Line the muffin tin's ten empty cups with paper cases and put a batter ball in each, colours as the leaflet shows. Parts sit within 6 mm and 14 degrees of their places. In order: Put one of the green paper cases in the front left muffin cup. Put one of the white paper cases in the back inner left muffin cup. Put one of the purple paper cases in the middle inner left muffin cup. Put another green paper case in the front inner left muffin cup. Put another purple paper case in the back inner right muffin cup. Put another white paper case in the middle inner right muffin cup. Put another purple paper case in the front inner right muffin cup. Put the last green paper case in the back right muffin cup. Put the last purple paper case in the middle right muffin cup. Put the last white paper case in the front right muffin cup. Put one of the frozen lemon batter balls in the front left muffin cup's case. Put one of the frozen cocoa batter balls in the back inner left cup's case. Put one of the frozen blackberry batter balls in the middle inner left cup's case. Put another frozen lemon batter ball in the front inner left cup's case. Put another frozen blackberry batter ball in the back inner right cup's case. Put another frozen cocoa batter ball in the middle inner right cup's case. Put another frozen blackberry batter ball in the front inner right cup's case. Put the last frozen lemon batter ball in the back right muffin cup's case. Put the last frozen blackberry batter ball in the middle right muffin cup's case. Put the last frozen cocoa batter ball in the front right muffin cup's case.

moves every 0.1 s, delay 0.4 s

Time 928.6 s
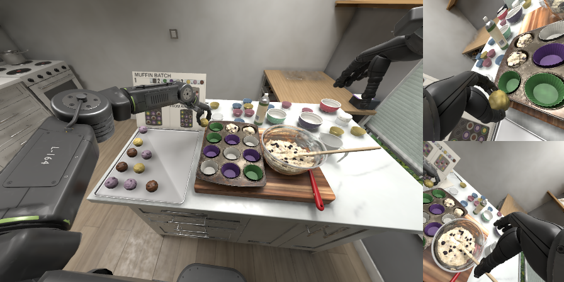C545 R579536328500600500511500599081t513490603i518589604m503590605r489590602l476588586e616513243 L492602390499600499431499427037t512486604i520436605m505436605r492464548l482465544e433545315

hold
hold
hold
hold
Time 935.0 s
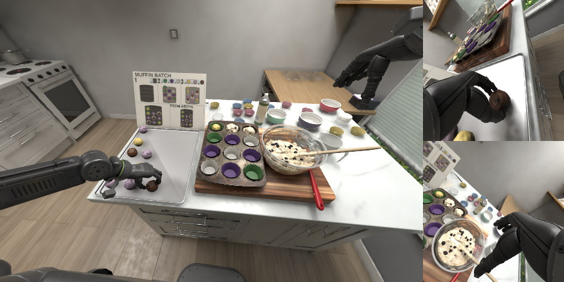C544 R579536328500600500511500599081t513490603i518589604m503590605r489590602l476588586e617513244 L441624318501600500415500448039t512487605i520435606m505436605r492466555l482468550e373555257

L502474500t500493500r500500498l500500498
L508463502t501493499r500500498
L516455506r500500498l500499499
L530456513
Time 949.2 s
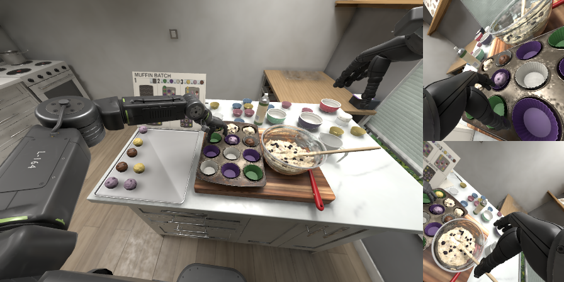C544 R579536328500600500511500599081t513490603i518589604m503590605r489590602l476588586e616514243 L503605364500600501415500448072t513503604i520419606m505419605r492465553l482467548e421547312

L434500479
L434500479
L434500479
L434500479
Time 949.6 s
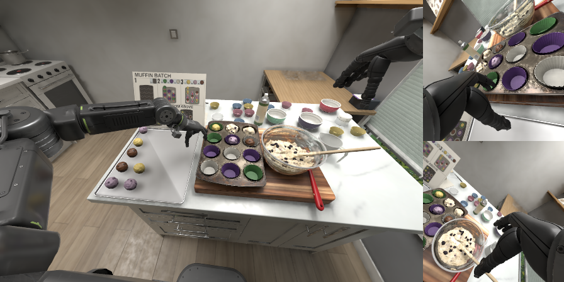C544 R579536328500600500511500599081t513490603i518589604m503590605r489590602l476588586e617514243 L480605357500600501415501448072t513503604i520419606m505418605r492466555l482467550e401548301

L434500479
L434502479
L436506479
L442513481
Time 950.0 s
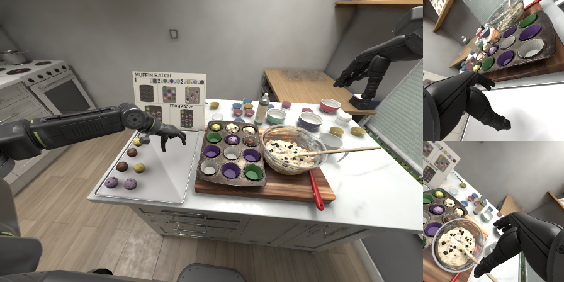C544 R579536328500600500511500599081t513490603i518589604m503590605r489590602l476588586e617513243 L458605350500600501415501448072t513503604i520419606m505418605r492466555l482467550e386549286

L451521484
L465525489
L479526493
L490521496
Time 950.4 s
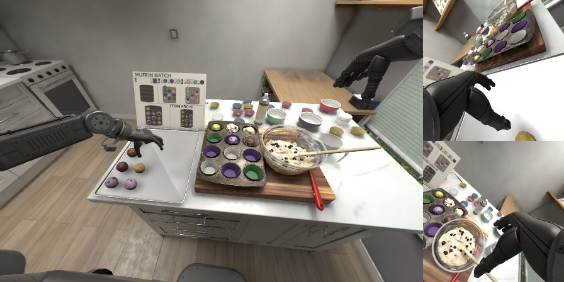C544 R579536328500600500511500599081t513490603i518589604m503590605r489590602l476588586e617513244 L436605343500600501415501448072t513503604i520419606m505418605r492466555l482467550e377552270

L497513498
L499506499
L500502499
hold
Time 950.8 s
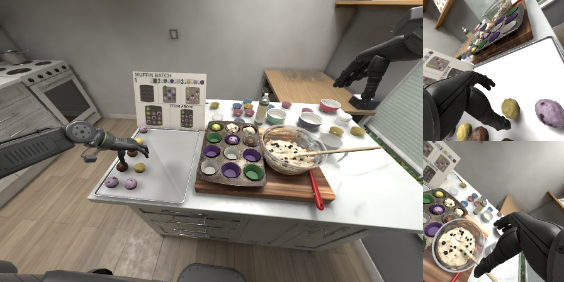C544 R579536328500600500511500599081t513490603i518589604m503590605r489590602l476588586e617513244 L422613339500600500415500448072t513503604i520419606m505418605r492466555l482467550e374554262

hold
hold
hold
L501499499
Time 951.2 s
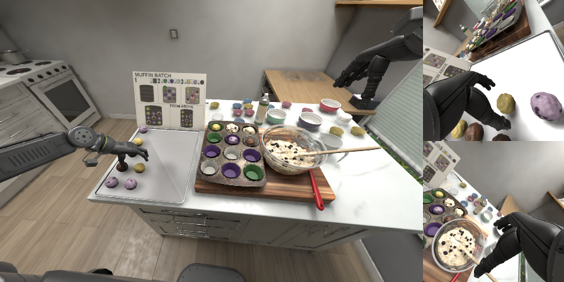C544 R579536328500600500511500599081t513490603i518589604m503590605r489590602l476588586e617513244 L421617339500600500415500448072t513503604i520419606m505418605r492466555l482467550e374555262

L502499499
hold
hold
L501499499
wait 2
L500511499t500494500i500505500m500506500
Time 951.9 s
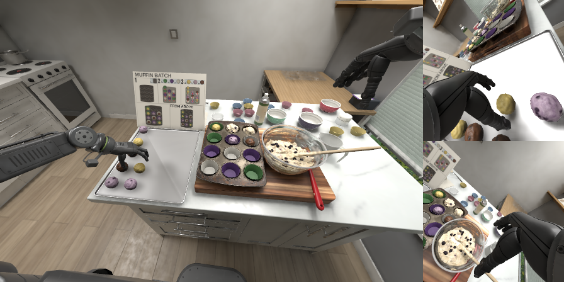C544 R579536328500600500511500599081t513490603i518589604m503590605r489590602l476588586e617513244 L421617339500600500415500448072t513503604i520419606m505418605r492466555l482467550e374555262

L500521499t500489500i500510500m500512500
L500521498t500488500i500511500m500512500
L500514499t500489500i500510500m500512500
Lt500489500i500511500m500512500
Lt500490500i500510500m500505500
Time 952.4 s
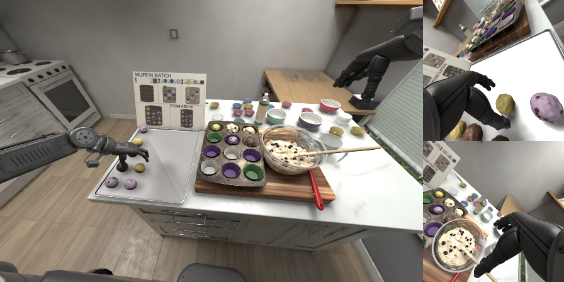C544 R579536328500600500511500599081t513490603i518589604m503590605r489590602l476588586e617513244 L422619339500600500415500448065t513500605i520422606m505422605r492466555l482467550e374555262

Lt500497500i500506500m500502500
Lt500499499i499502499m500502499
L500497499t501494499i499504499m500504499r500500498l500500498
L500493499t501493499i499503499
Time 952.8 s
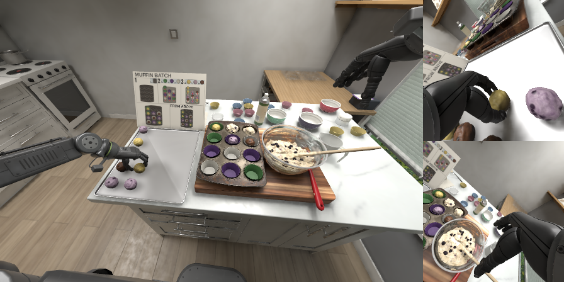C544 R579536328500600500511500599081t513490603i518589604m503590605r489590602l476588586e617513244 L422624339500600500415500448038t513487605i520435606m505437605r492466555l482467550e375556264

L501484499t501491499i500504499m500504499r500500497l500500498
L502474499l500500498
L508463502t500492499r500500498
L516455505r500500498l500500498e501490505
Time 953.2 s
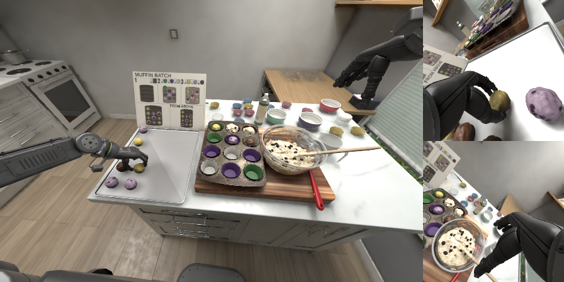C544 R579536328500600500511500599081t513490603i518589604m503590605r489590602l476588586e617513244 L421623339500600500415500448037t513487604i520436605m505438605r492466554l482467549e375556264

Re500497501 L530456512e506488517
L543462517i499504500r500500498l500499498e512489530
L555475522e517490540
L561485524e523490547
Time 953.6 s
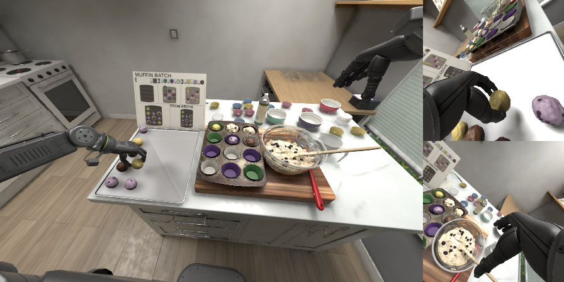C544 R579536328500600500511500599081t513490603i518589604m503590605r489590602l476588586e617513244 L423614339500600500415500448037t513487604i520437605m505438605r492466552l482467547e374555262

L563493525r499499499l500499499e527490548
L564496524e532491549
L564498524e537493549
L565499524e541493547
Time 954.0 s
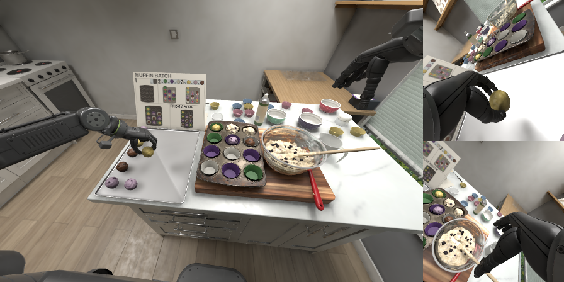C544 R579536328500600500511500599081t513490603i518589604m503590605r489590602l476588586e617513244 L438603346500600500415500448037t513487604i520436605m505438605r492466550l482466545e377551271

L565500525e545496545
L564500525e549495542
L564500525
L564501525
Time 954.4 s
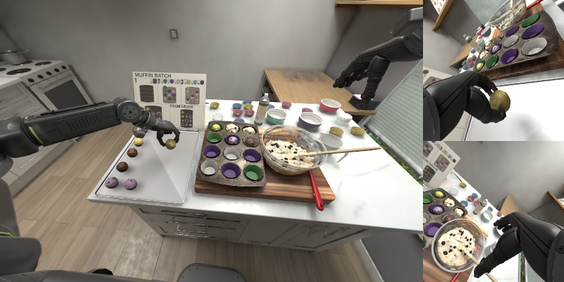C544 R579536328500600500511500599081t513490603i518589604m503590605r489590602l476588586e617513243 L459602355499600499415499448037t513487604i520436606m505438605r491465549l482465544e388548288

L560504523
L553507521
L542512516
L530514511
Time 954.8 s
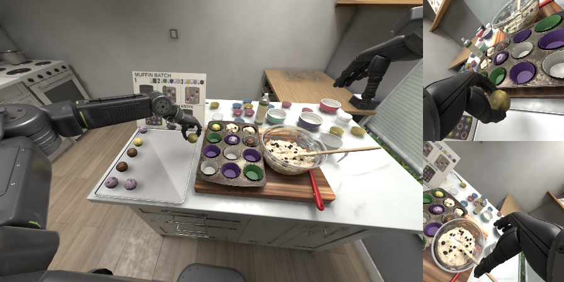C544 R579536328500600500511500599081t513490603i518589604m503590605r489590602l476588586e616513243 L481601364499600499415499448037t513487604i520436606m505438605r491465549l482465544e404546303

L517514506
L506510503
hold
L499502499
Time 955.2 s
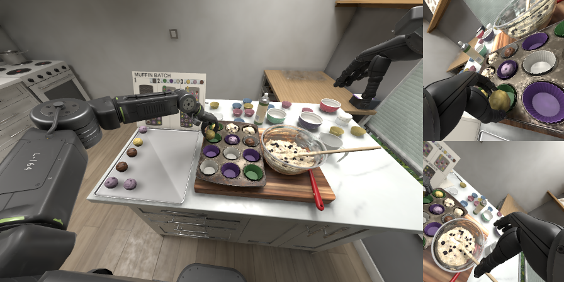C545 R579536328500600500511500599081t513490603i518589604m503590605r489590602l476588586e616513243 L499604371499600499415499448037t513487604i520436606m505438605r491465549l482465544e421548312

hold
hold
hold
hold
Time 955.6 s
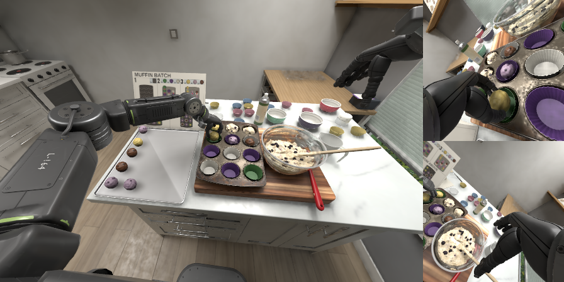C545 R579536328500600500511500599081t513490603i518589604m503590605r489590602l476588586e616513243 L502608372500600500415500448037t513487604i520436606m505438605r491465549l482465544e426550313

hold
L498499499e501498500
Le501498500
L498499499
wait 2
L499503499t500496500i500502500m500502500
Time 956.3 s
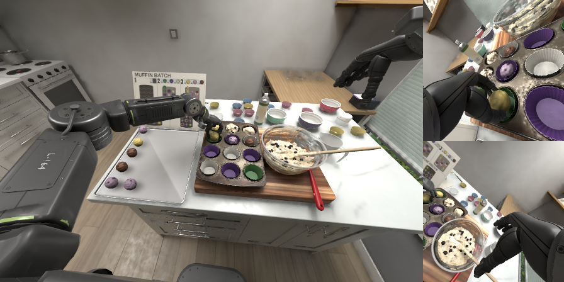C545 R579536328500600500511500599081t513490603i518589604m503590605r489590602l476588586e616513243 L502608372500600500415500448037t513487604i520436606m505438605r491465549l482465544e426551313

L499506499t501500500i500501500m500501500
Lt500501500i500499500m500499500
L500501499t500501500i500498500m500498500
L500496499t500502500i500497500m500497500
L498492498t500506500i500493500m500492500r500500502l500501502
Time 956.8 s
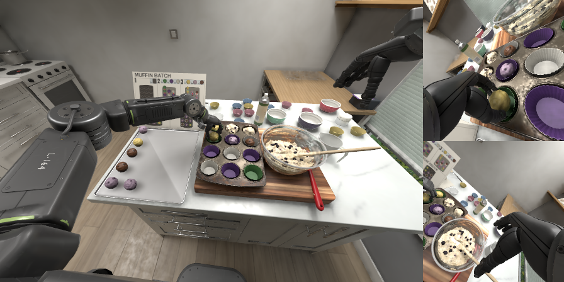C544 R579536328500600500511500599081t513490603i518589604m503590605r489590602l476588586e616513243 L502609372500600500415500448037t513487604i520436606m505438605r491465549l482465544e426550313

L491489494501499500500t500511500i500489500m500488500r500500503
L482488488t500514500i500486500m500485500r500500503
L468489480500496500500t500510500m500489500r500500503l501502503
L456492472500495499500l501501503e455488480
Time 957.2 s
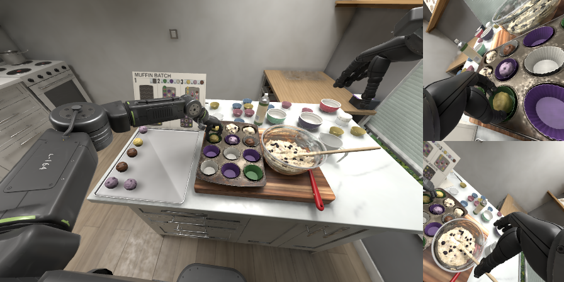C544 R579536328500600500511500599081t513490603i518589604m503590605r489590602l476588586e616513243 L502609372500600500415500448042t513489605i520434606m505435605r491465549l482465544e426551313

L447495466499493499500l501501502e447488472
L443498462499492500500r500500502l500500502
L441499461499492500500
L440500461499492500500
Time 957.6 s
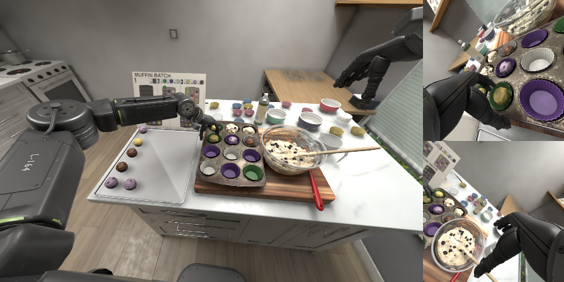C545 R579536328500600500511500599081t513490603i518589604m503590605r489590602l476588586e616513243 L495605368500600501416500446071t513503605i520419606m506420605r491465553l482467547e419548311

L440500461499492500500r500501501
L440500460499492500500
L440500460499492501500
L440500460499492501500
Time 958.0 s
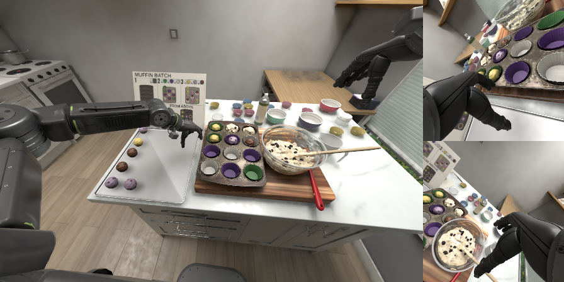C544 R579536328500600500511500599081t513490603i518589604m503590605r489590602l476588586e617513243 L476604356500600501421501438072t513504605i520419606m506419605r491465555l482467550e401545300

L441500461499492501500
L441500461499492500500
L441502461499492500500
L442506462499492500500
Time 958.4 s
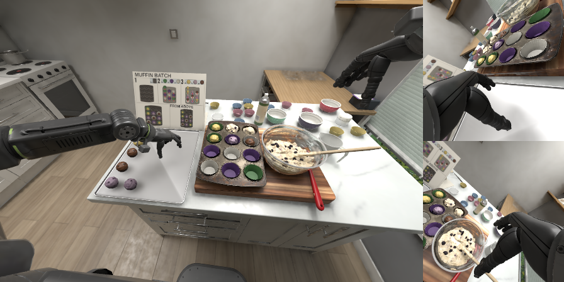C544 R579536328500600500511500599081t513490603i518589604m503590605r489590602l476588586e617513243 L455604343501600502428502431072t513504605i520419606m506419605r491466556l482467550e383547282

L447513465499493501500e492519435
L454520470499493501500
L468526478499495501500
L480527486
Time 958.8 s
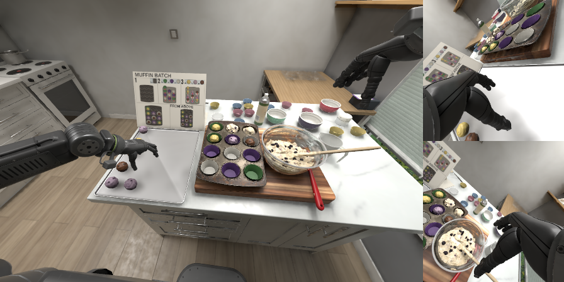C544 R579536328500600500511500599081t513490603i518589604m503590605r489590602l476588586e617513244 L435605330501600502435502424072t513504605i520419606m506419605r491466556l482467550e373553258

L491522493499498500500
L497514497
hold
L500502499
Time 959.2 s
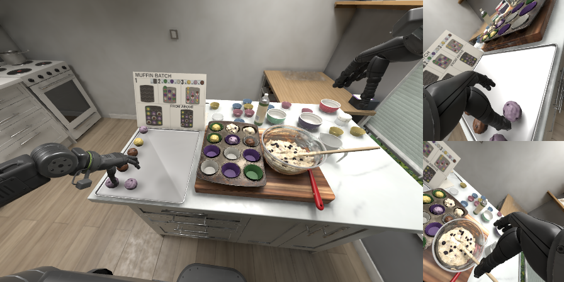C544 R579536328500600500511500599081t513490603i518589604m503590605r489590602l476588586e617513244 L421612321500600501441501420072t513504605i520419606m506419605r491466556l482467550e371559239

hold
hold
hold
hold
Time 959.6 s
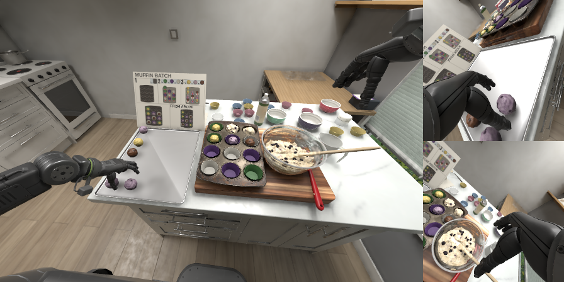C544 R579536328500600500511500599081t513490603i518589604m503590605r489590602l476588586e617513244 L419617320500600501442501419072t513504605i520419606m506419605r491466556l482467550e371559237

hold
L501499499
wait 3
L501511499t500495500i500504500m500506500
L502521499t500489500i500510500m500511500
L501522499t499489500i500510500m500512500
L501514499t499489500i500510500m500512500
Lt500489500i500510500m500512500
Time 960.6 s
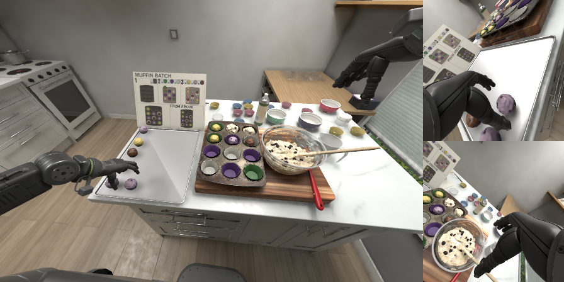C544 R579536328500600500511500599081t513490603i518589604m503590605r489590602l476588586e617513244 L420617320500600500442501419072t513504605i520419606m506419605r491466556l482467550e371559237

Lt500490500i500510500m500505500
Lt500496500i500505500m500505500
Lt500500499m500502499
L500497499t501495499i499504499m500504499r500500498l500500499
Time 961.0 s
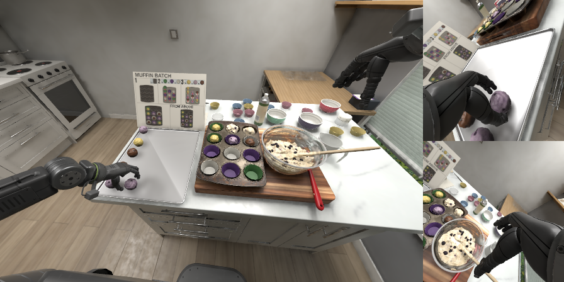C544 R579536328500600500511500599081t513490603i518589604m503590605r489590602l476588586e617513244 L420624320500600500442500419048t512492605i520430606m506432605r491466556l482467550e371558239

L500493499t501493499l501500498
L501484499t501491499i499504499m500505499r500500497
L502475499t501491499l501499498
L508463501500498500500r500500498l501500498
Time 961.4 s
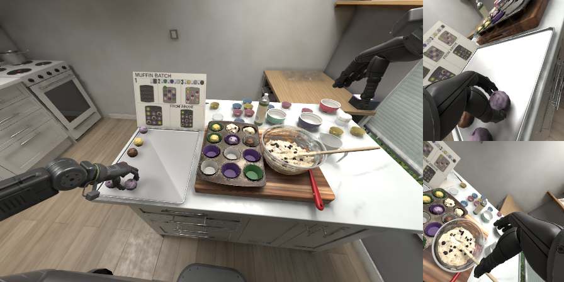C544 R579536328500600500511500599081t513490603i518589604m503590605r489590602l476588586e617513244 L420624320500600501442501419039t512488605i520436606m506437606r491466556l482467550e371558240

L517455503500496500500r500500498l500500498
L533456506500495500500r500500498l500500498
L547463509500495500500
L558475511500495500500t500492499r500499498l500499499
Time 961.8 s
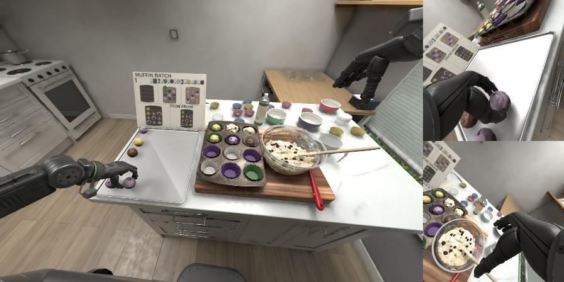C544 R579536328500600500511500599081t513490603i518589604m503590605r489590602l476588586e617513244 L420620320500600501442501419037t513488604i520437605m506438605r491466553l482467548e371559238

L564485513500494500500
L567493513500494500500e519478573
L569497513501494500500
L569498512501494500500r500499499l500499499
